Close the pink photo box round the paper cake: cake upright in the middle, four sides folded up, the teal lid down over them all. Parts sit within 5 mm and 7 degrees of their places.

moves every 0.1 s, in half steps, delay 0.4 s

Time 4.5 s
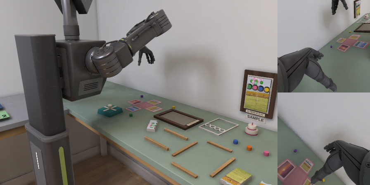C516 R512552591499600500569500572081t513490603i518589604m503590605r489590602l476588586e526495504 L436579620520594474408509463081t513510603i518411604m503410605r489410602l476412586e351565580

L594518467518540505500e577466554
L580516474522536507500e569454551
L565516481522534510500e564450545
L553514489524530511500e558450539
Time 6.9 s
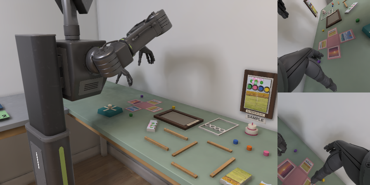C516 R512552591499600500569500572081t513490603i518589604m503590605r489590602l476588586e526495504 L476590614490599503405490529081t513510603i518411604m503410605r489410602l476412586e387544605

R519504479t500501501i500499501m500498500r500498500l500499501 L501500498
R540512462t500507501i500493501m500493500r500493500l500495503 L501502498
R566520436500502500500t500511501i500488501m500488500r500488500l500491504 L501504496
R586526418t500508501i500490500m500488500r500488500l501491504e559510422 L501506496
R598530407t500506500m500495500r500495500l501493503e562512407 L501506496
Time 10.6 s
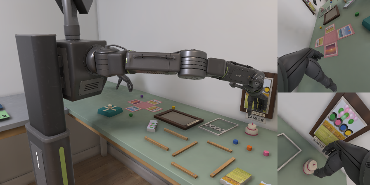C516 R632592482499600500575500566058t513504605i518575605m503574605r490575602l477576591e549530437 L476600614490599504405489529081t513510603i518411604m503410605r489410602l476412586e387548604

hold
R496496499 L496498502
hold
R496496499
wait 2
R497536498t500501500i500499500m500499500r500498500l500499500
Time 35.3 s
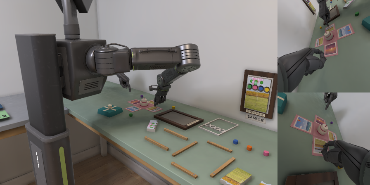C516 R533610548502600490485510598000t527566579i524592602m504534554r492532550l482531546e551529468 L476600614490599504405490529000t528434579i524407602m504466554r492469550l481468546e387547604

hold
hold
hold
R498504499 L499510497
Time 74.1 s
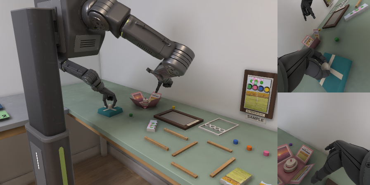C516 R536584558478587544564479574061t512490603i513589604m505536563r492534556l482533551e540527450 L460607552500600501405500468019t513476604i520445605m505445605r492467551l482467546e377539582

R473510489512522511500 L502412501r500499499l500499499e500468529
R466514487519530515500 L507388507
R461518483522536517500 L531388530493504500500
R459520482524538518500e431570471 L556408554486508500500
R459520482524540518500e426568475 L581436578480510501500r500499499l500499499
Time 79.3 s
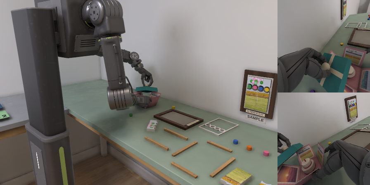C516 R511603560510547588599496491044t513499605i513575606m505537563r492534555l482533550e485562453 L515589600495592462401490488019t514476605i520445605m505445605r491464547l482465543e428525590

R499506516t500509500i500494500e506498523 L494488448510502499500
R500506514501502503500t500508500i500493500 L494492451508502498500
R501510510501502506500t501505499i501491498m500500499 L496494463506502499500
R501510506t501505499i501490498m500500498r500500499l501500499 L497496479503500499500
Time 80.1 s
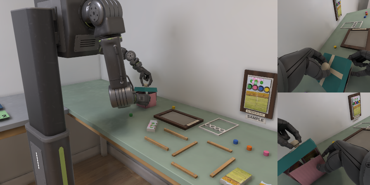C516 R512604565509547588600497491014t513520605i513557606m505536563r492534555l482533550e486562458 L513585585496596471401492488019t513476604i520445605m505445605r491464547l482465543e420521595

Rt500501500i500499500r499500498
Rm500500498r499501498l500501499
Rm500500499
R502500501i500505501r500501500
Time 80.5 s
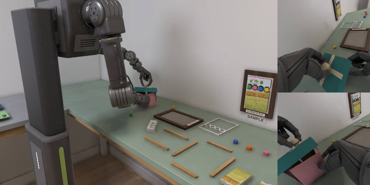C516 R512605566508547588600500491004t513525604i514548604m505537559r492534552l483533548e486562459 L513585584496596472401492487019t513476604i520445605m505445605r491464547l482465543e420521595

R503502502i499506501m500500501
R505502503t500499500i500500501r500500501l500500501 L501500496499498497500
R503502502i500498500m500500502r500500501 L503498495496496495500
Rt500498500i500498500m500500502r500500502l500499501 L503502495499496494500
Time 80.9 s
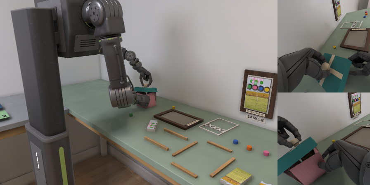C516 R512605566508547588600500491003t513526604i514547604m505537557r491534550l482534546e486562459 L513585584496596472401492488019t513476604i520445605m505445605r491464547l482465543e420521595

Rm500500502l501499501 L502504494505498496500
Rm500500502r500500502l501499502 L499510490512500496500
Rt500499501 L499512487518500498500
Rl500500501 L499514487523500498500
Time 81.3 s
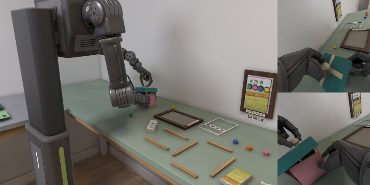C516 R513605566508547588600500491005t513525604i514549605m506537558r492534551l482534547e486562459 L513585584498596471401494486019t513476604i520445605m505445605r491464547l482465543e419522595

Rm500500501 L500514486524500497500
Rr500500501 L499516487524500497500
L499516487524500497500
L501514488521500497500
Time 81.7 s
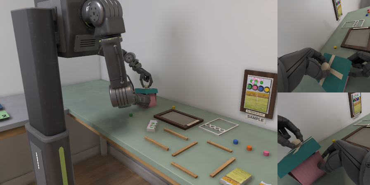C516 R513606566508547588600500491007t513524604i514550605m506536560r492534554l482533549e486562460 L514587583500597477401496486019t513476604i520445605m505445605r491464547l482465543e419522595

Rl500500501 L502512489518500498500
L500508493513500499500
L499506494
Rm500500501
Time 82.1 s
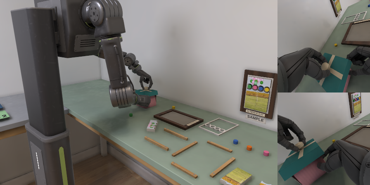C516 R513606566508547588600500491007t513523605i514550605m506536561r492534554l482533549e486562460 L514590582501600490401500485019t513476604i520445605m505445605r491464547l482465543e419524594

Lt502482494
hold
hold
R497498469i500501501 Lt502484495i499509497m499508497r500499500
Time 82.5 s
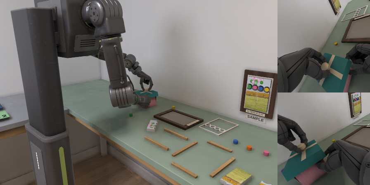C516 R513606566508547588600500491007t513523605i514550605m506536561r492534555l482533550e486562460 L514591581502600497401501485019t513476604i520445605m505445605r491464547l482465543e419526593

R494500441t500494500i499508501 Lt502486496i499507498m500506498
R492500418t500485500i499519501r500500501 Lt501488497i499506498
R491498412t499480500i499524500m500500501 Lt501489497m500505498
R493498435t500484500i500519500 Lt501490498i499505499
Lm500504499
R498500484i500504499 Lt501491498
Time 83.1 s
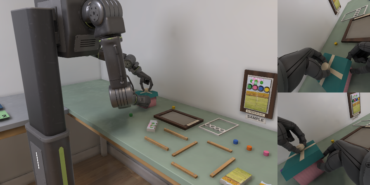C516 R512606563508547588600500491009t513522605i513552606m506536562r492534555l482533550e486562456 L514592581502600497401501485019t513476604i520445605m505445605r491464547l482465543e419526593

hold
hold
hold
Lt500494498i500504499m500503499
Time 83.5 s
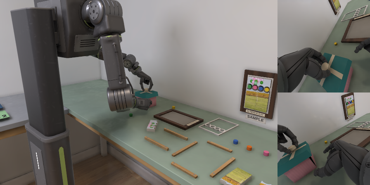C516 R511605552508547588600500491040t513503605i513575606m506536563r492534555l482533550e486561446 L514591581502600497401501485020t513477605i520445606m505444605r491464547l482465543e419526593

Lt500498500i500501500m500501500
Lt500501500i500499500m500499500
Lt500501500i500498500
Lt500502500i500498500m500498500
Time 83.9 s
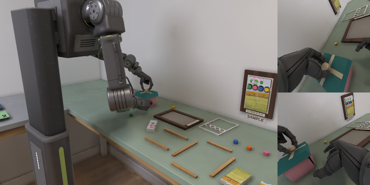C516 R511606551508547588600500491042t513502605i512577605m506536563r492534555l482533550e486561445 L514591581502600497401501485020t513477605i520444606m505444605r491464547l482465543e420526593

Lt500502500i500497500m500497500
Lt500505500i500494500m500494500r500501501l500500501
Lt500510500i499490500m500490500r500500503
Lt500511500i499490500m500490500r500501504l501502504
Lr500503504l501503504
Lt499504500r500502505l501502505
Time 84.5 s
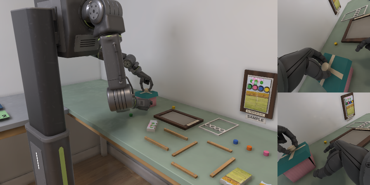C516 R511606551508547588600500491042t513502605i512577605m506536563r492534555l482533550e486561445 L514592581502600497401501485025t513479605i521442606m505442606r491464547l482465543e420526593

hold
hold
L498496499r500500502l500500501
L498486499l500500501e503488507
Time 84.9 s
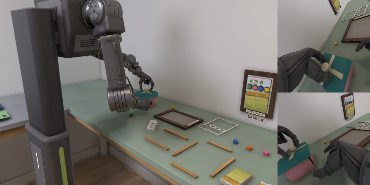C516 R511606551508547588600500491042t513502605i512577605m506536563r492534555l482533550e486561445 L514592581502600497401501485046t513490605i520431606m505431606r491465551l482467546e419526593

L496450499
L488412499
L463392502
L438394502
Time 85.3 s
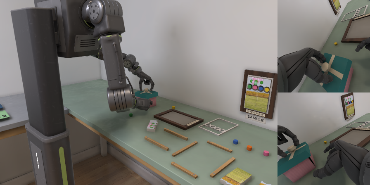C516 R511606551508547588600500491042t513502605i512577605m506536563r492534555l482533550e486561445 L514591581502600497401501485048t512491605i520430606m505430606r491466554l482468549e419526593

L441424502
hold
hold
hold
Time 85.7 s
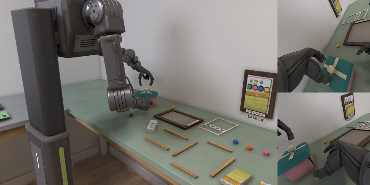C516 R511606551508547588600500491042t513502605i512577605m506536563r492534555l482533550e486561445 L512581581502600497401501485048t512491605i520430606m505430606r492466556l482468550e417521596

hold
hold
hold
hold
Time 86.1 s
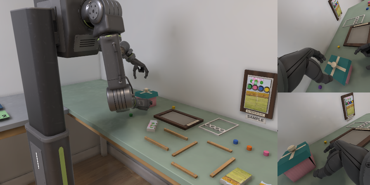C516 R511605551508547588600500491042t513502605i512577605m506536563r492534555l482533550e486561445 L505572582502600497401502485048t512491605i520430606m505430606r492466556l482468550e410517600

hold
hold
hold
hold
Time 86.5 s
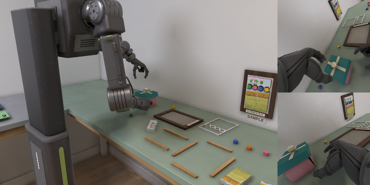C516 R511606551508547588600500491042t513502605i512577605m506536563r492534555l482533550e486561445 L505572582502600497401501485048t512491605i520430606m505430606r492466556l482468550e410517600

R498498499
hold
hold
hold
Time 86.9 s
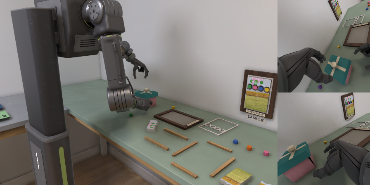C516 R511606551508547588600500491042t513502605i512577605m506536563r492534555l482533550e486561445 L505572582502600497401501485048t512491605i520430606m505430606r492466556l482468550e410517600

hold
hold
hold
hold
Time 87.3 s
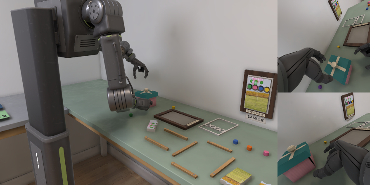C516 R511606551508547588600500491042t513502605i512577605m506536563r492534555l482533550e486561445 L505572582502600497401501485048t512491605i520430606m505430606r492466556l482468550e410517600

done
